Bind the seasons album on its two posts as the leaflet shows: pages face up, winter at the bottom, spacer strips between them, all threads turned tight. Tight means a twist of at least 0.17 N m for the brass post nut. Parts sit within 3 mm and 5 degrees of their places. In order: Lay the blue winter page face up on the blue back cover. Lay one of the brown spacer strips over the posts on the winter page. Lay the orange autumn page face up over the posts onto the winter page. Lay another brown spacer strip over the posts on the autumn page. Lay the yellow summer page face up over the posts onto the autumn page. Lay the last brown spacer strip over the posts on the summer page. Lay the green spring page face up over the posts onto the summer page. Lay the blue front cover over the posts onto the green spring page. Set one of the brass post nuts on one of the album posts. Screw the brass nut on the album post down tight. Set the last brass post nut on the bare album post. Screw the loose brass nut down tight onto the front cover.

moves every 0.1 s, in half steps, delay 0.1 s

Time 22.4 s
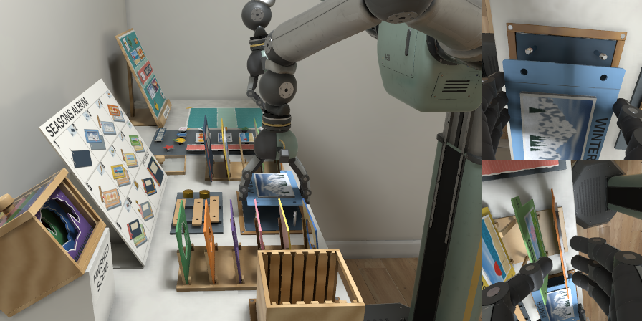C520 R526572554515599495599485500020t500481644i523518647m500518646r477518646e540480625 L524602477500600500400500495115t500567646i523434647m500434647r477434647e563497424

R505504504504496509500
hold
hold
hold
hold
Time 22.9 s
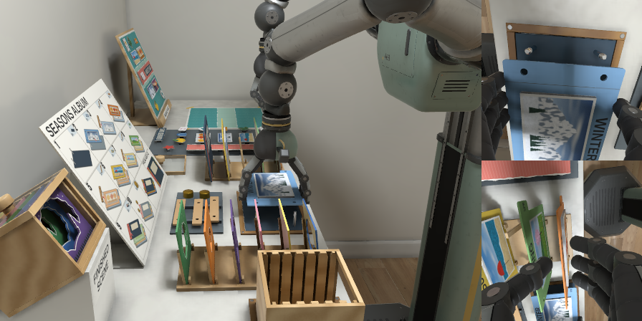C520 R527574554507600500600493504020t500481644i523518647m500518646r477518646e541477623 L524602477500600500400500495115t500567646i523434647m500434647r477434647e563497424

L503500498
L503500493
L503502490
L502502489
L503502490498498501500
L501500492
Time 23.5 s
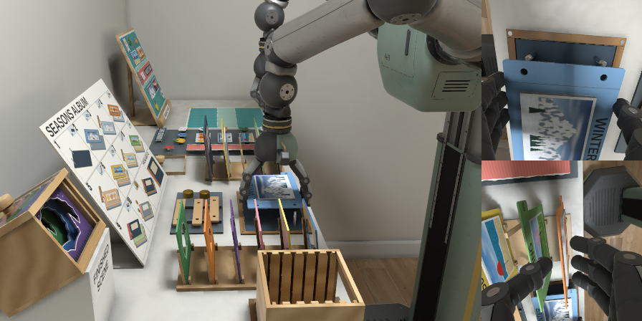C520 R527574554507600500600493504020t500481644i523518647m500518646r477518646e541477623 L525603475500600501400500495115t500567646i523434647m500434647r477434647e564497423

R502498503 L501500492
L501502492
L502502496
L502502499
L503504500
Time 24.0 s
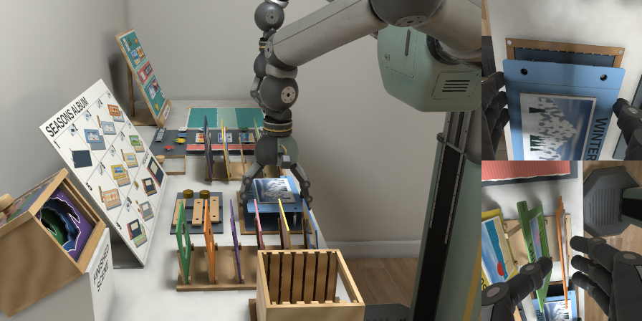C520 R527574554507600500600493504020t500481644i523518647m500518646r477518646e541477623 L525603472500600500400500494115t500567646i523434647m500434647r477434647e565498422

L503508500
L502510503
L502510503
L503508500
L503508500
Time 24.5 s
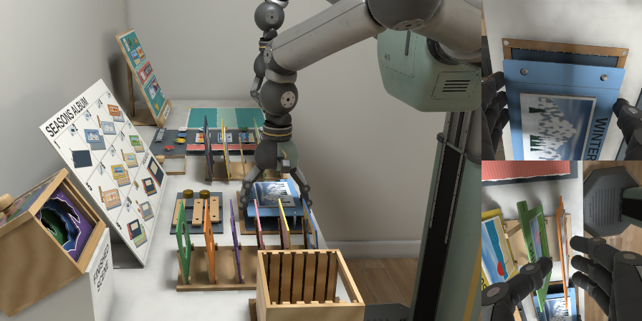C520 R527574554507600500600493504020t500481644i523518647m500518646r477518646e541477623 L525606472500600500400500494115t500567646i523434647m500434647r477434647e564500422

L501508502
L501510502
L503510500
L503508500e495500506
L503508500
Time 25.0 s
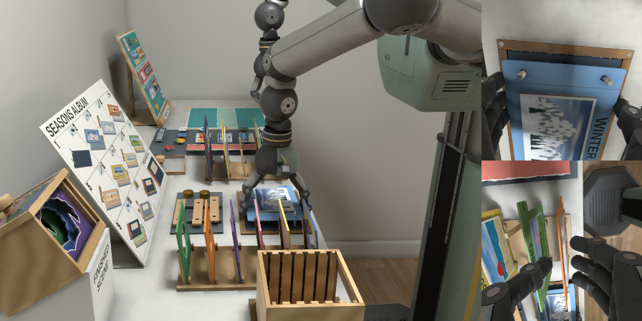C520 R527574554507600500600493504020t500481644i523518647m500518646r477518646e541477623 L525609472500600500400500494115t500567646i523434647m500434647r477434647e563501422

L501508502
hold
hold
hold
hold
hold
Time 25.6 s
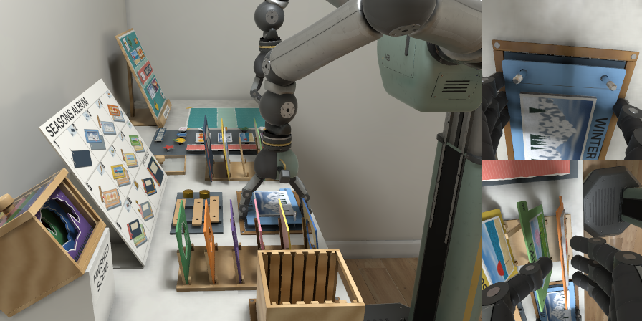C520 R527574554507600500600493504020t500481644i523518647m500518646r477518646e541477623 L524611472500600500400500494115t500567646i523434647m500434647r477434647e563501423

L502498503
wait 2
Lt500489502m500507502r500507502
hold
R503500500 Lt500491502i500505502m500505502r500505502
R501512502 L501496502t500497501i500501500m500502500r500502500
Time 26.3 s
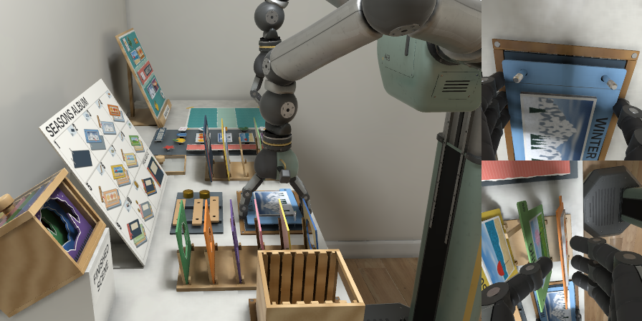C520 R527574554507600500600493504020t500481644i523518647m500518646r477518646e541477623 L525611472500600500400500494115t500567646i523434647m500434647r477434647e563501423

R502526503 L501494502t500500501i500499500m500499500r500499500
R504540505502498499500 L501494502t500501500
R505548504i500498500m500499500r500499500 L501494502i500499500m500499500r500499500
R505540504t500504500i500495500m500496500r500496500 L503494500t500501500i500499500m500499500r500499500
R505524504i500495500 L503492500t500503500i500497500m500497500r500497500
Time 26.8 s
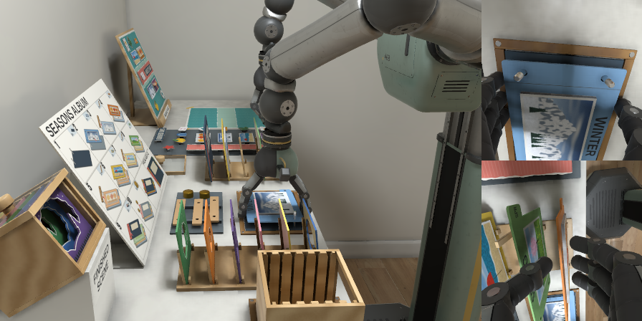C520 R528583555508600501600492505019t500481644i523517647m500518646r477518646e538482622 L524610472500600500400500494119t500569646i523432647m500432647r477432647e563501423

R504510502i500495500m500496501r500496501 L503482500t500506500i500495500m500495500r500495500
Rt500504501i500495500m500496501r500496501 L501468502
Rt500504501i500495500m500495500r500495500 L497452502500506500500
R503498500t500504501i500495500m500494500r500494500 L491444504500516500500i500499500m500499500r500499500
Rt500505500i500494500m500494500r500494500 L479456505500534500500
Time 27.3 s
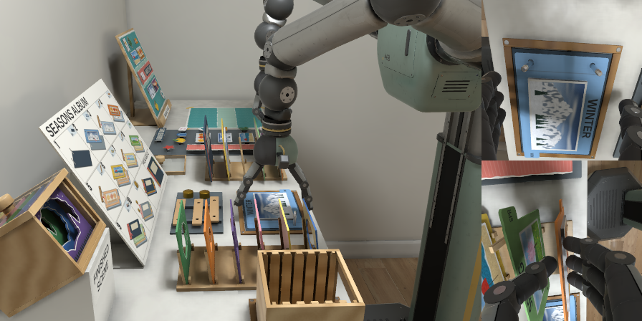C520 R528586555508600501600492505008t500486645i523510647m500511647r477511647e537484622 L524602473500600500400500498126t500575645i523427647m500427647r477427647e565498422

Rt500506500i500495500m500494500r500494500 L469476508500548500500
Rt500506500 L460490509500558500500t500500499e476482535
R501498502t500507497i500496498m500497498r500496498 L457498512500564500500e473488537
R500486503t500518490i500490495m500491495r500490495 L457500512498566501500e471510528
R498472501t500528481i500484491m500485491r500484491 L457500512500566500500e473516524
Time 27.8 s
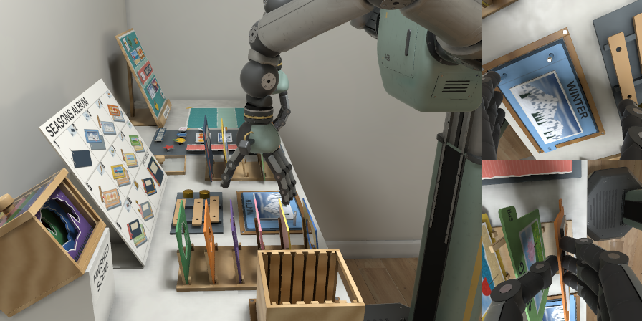C520 R528585555508600501600492505000t500490646i523506647m500507647r477507647e537484621 L513597475500600500411500547126t500575645i523426647m500426647r477426647e561492428

R496448501t500530479i500482490m500483491r500483490 L458500510500566500500e473504532
R493430500t500530480i500481491m500483492r500482491 L458500510500566500500e474498536
R493414500i500482491 L458500510500566500500e475510530
R496408501e539438496 L458500510498564501500e473514532
R500406500501500502500e547430493 L460500509498562501500e477504536
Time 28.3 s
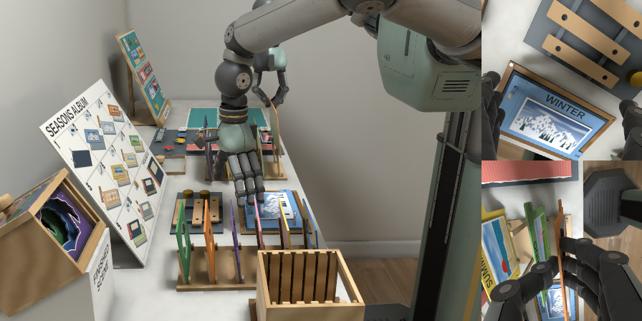C520 R526568555508600500600492505000t500492644i523505646m500506646r477506646e542476623 L501598477500600500455500589126t500575645i523426647m500426647r477426647e555495435

R503408500e543442494 L463500510500558500500
R504430502e529464496 L473498507500544500500e484508526
R503456500e523472494 L484498504500528500500e488516511
R500478500e513484493 L491500501501514502500e494514505
R502492499e504494495
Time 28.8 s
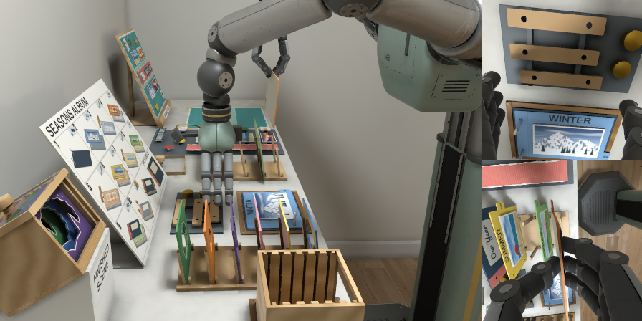C520 R526549555507600501600493504000t500492644i523505647m500506646r477506647e552462622 L493598479500600500495500600126t500575645i523426647m500426647r477426647e550496442

hold
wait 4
R501500502
hold
hold
hold
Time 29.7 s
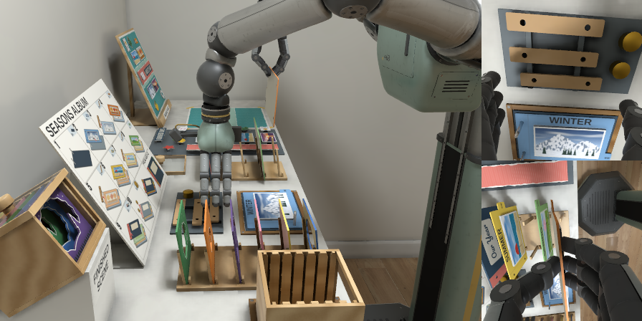C520 R526549555507600501600493504000t500492644i523505647m500506646r477506647e553461622 L493598479499600500495500600126t500575645i523426647m500426647r477426647e550496442

R502496499495504494500t500528482i500481490 L503506500t500503499i500497499m500497499r500497499
R500494493492508486500 L502516499499498498500t500504498i500496498m500496498r500496498
R495492486488514474500 L500532497
R493492483484518465500 L500540497500496500500t500502499
R490496480481522460500 L500542497
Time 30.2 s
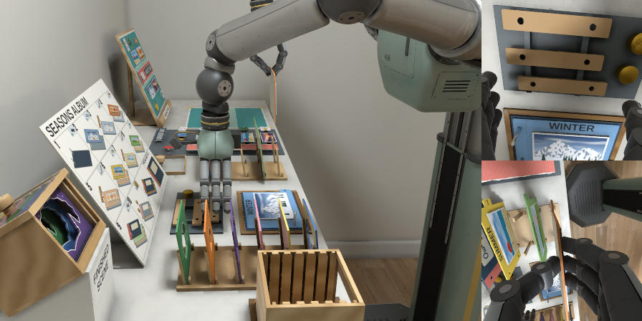C520 R525548553521598493598479498000t500492644i523505646m500506646r477506647e551464622 L493603478500600500494500600126t500578643i523423645m500423645r477423645e549499443

R492500479480522458500 L503536498t500494502i500502501m500502501r500503501
R494506477481522457500 L503526500t500490502i500506502m500506502r500507502
R495512476480524455500 L503514500t500488502i500509502m500509502r500510502
R495520476478524456500 Lt500489501i500511501m500511501r500510501
R494524477480524458500 L503500500t500490500i500511500m500511500r500510500
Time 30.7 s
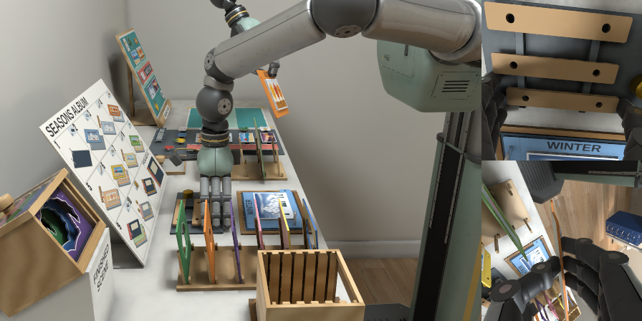C520 R523550545554578468579440486000t500492644i523505646m500506646r477506647e541478624 L492611478500600500493500600122t500569645i523430647m500430647r477431647e548504443

R495530479480524458500 Lt500493500i500510500r500510500
R495532476478524456500 Lt500504500i500510499m500498500r500510499
R495532476478522456500 Lt500500502i500499500m500505502r500499500
R496530478480522458500 Lt500493503i500498501m500509503r500499501
R498528477481524457500 Lt500483503i500505502m500514502r500504502
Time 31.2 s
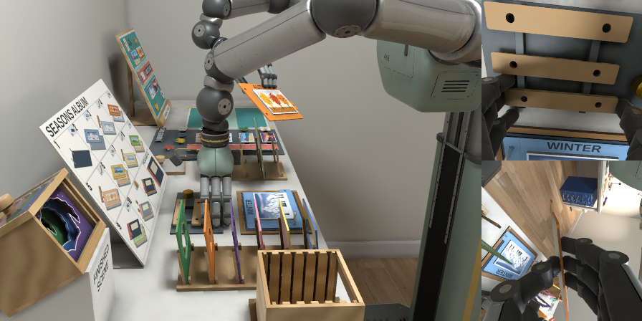C520 R521558538569544443545412486000t500492644i523505646m500506646r477506647e533505631 L492611478500600500493500600118t500569645i523440646m500433646r477441647e548504443

R498524477480524455500 Li500510501m500511501r500507501
R498520477480524458500 Lm500512501
R498516480480522462500 Lm500516503
R498512484486518471500 Lt500487501i500504500m500519503r500502500
R500508490490512480500 L503500500m500520503
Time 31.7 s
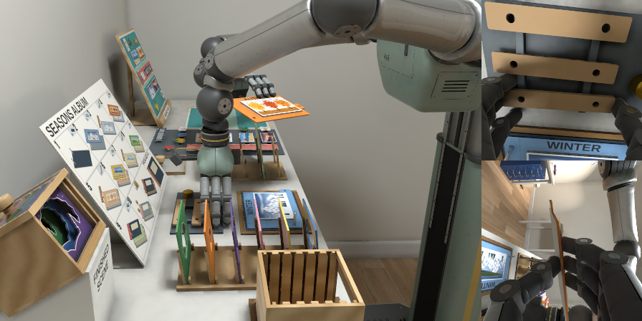C520 R520563532564506424506400497000t500492644i523505646m500506646r477506647e536537637 L492611478500600500493500600115t500564646i523445647m500432645r477447648e548504443

L503492500
R503500498498502497500 L504480499500498500500
L510466497500488500500
L520458493500474500500
L533462488500454500500
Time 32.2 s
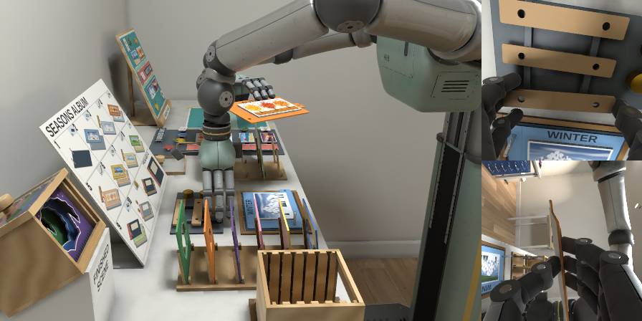C520 R520564531561499421500400501000t500492644i523505646m500506646r477506647e539545638 L494606477500600500487500599114t500564645i523448647m500432645r477448648e549502441

L549470482500436500500
L556476479500424500500
L558480478500420500500
L558486478500420500500e533506457
L559494479500418500500e530506463
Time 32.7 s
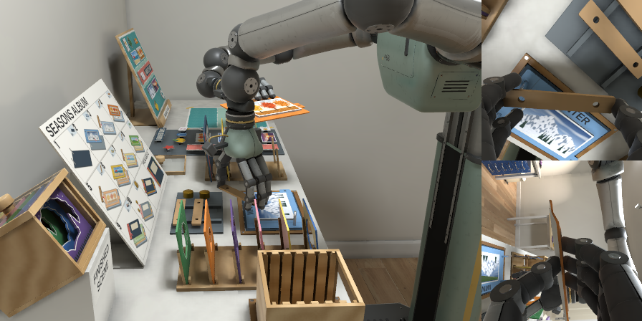C520 R520564531561499421500400500000t500492644i523505646m500506646r477506647e539545638 L507599472500600500429500571114t500564645i523448647m500432645r477448648e557501429

L558500481500418500500e532510462
L558504481500422500500e529500472
L552510483499432498500e524496478
L541512485499444498500e517506483
L527512490500462500500
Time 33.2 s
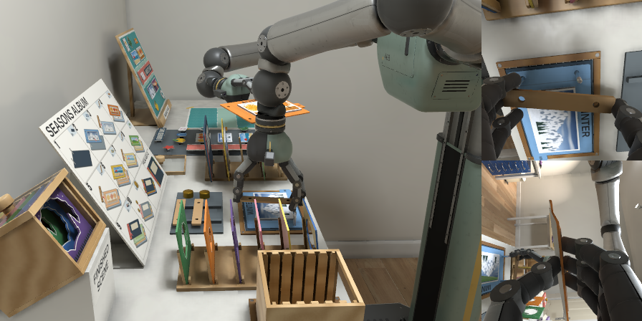C520 R520564531561499421500400500000t500492644i523505646m500506646r477506647e539545638 L522601467500600500400500508114t500564645i523448647m500432645r477448648e567501419

L515508497500482500500
hold
hold
Ri500480489 L501498502
hold
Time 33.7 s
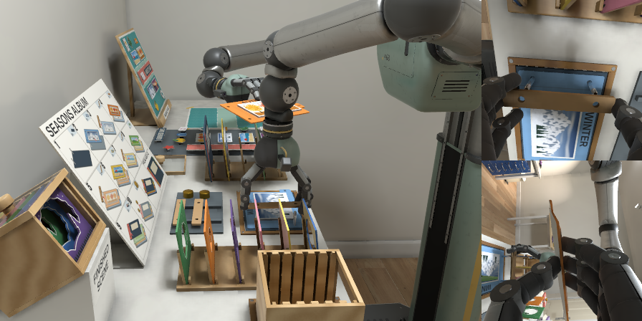C520 R520564531561499421500400500000t500492644i523505646m500506646r477506647e539545638 L524602466501600500400501495114t500564645i523448647m500432645r477448648e569503416

hold
hold
R503498500
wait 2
L502500499498498501500
L500504497
L501506494501498502500
L501504494501496502500
R504496499 L502504496t500488502m500520504
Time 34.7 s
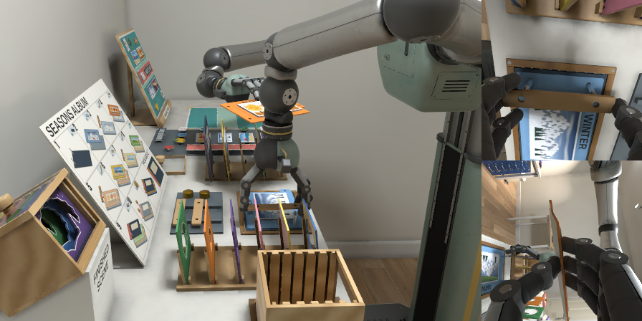C520 R520564531561499421500400500000t500492644i523505646m500506646r477506647e539545638 L524603466500600500400500494114t500564645i523448647m500432645r477448648e569504416

L502504499
L502506499
L503508500
Rt500527483r500481490 L503508500
L501508502
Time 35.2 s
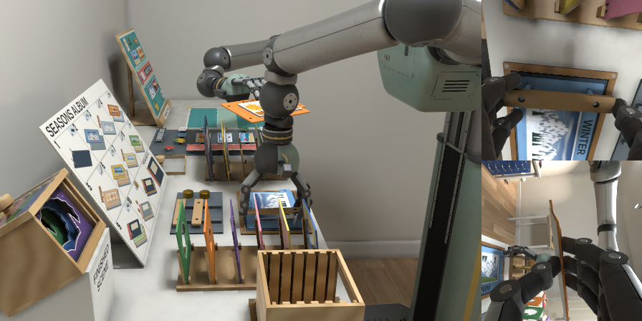C520 R520563531562499421500400500000t500492644i523505646m500506646r477506647e539545638 L524605465500600500400500492114t500564645i523448647m500432645r477448648e569505416

L501508502
L503510500
L503510500
L503510500
L503508500
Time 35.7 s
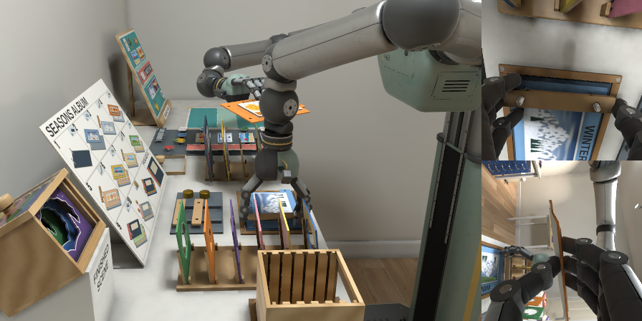C520 R520563531561499421500400500000t500492644i523505646m500506646r477506646e539545638 L524608465500600500400500492114t500564645i523448647m500432645r477448648e569506416

L503508500
L501506502
L501504502m500522504r500501500
L503498500
hold
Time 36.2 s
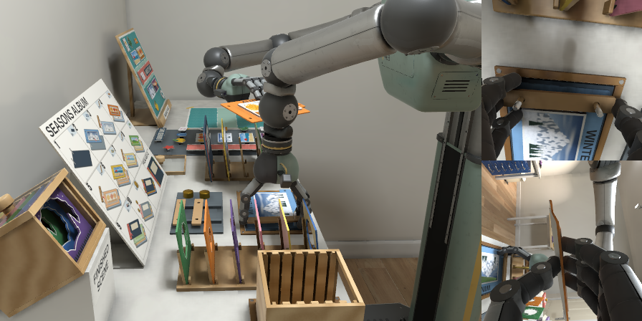C520 R520563531561500421500400500000t500492644i523505646m500506646r477506646e539545638 L524610465500600500400500493114t500564645i523448647m500432645r477447648e568507416

hold
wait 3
Lt500493501m500513502
L501496502t500499500m500502500
L501494502t500501500i500499500m500499500r500499500
L503494500
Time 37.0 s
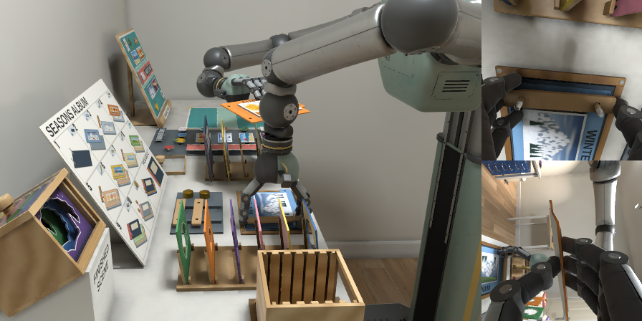C520 R520563531561499421500400500000t500492644i523505646m500506646r477506646e539545638 L524610465500600500400500492116t500565645i523448647m500432645r477448648e568507416

L503494500t500501500i500498500m500500501r500498500
L503492500i500498500m500500501r500498500
L503484500t500504500i500495500m500496500r500495500
L503470500t500506500i500488500m500494501r500488500
L504446499500506500500t500508500i500487500m500493499r500486500
